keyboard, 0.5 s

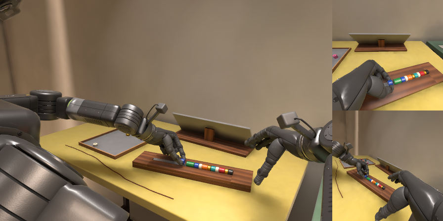R 212 273 535, -46 81 36, 12 -34 93, 96, tips 15 -12 123, 21 106 124, 4 106 125, -13 107 122, -28 104 102. L 49 366 724, 54 80 -25, -39 -3 -92, 6, tips 15 -30 125, 16 -59 126, 7 -44 71, -10 -41 63, -21 -39 57. Base. Camera 407, 0 27 96, 100 0 0

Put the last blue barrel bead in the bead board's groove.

L> d7 f3 s4 x6
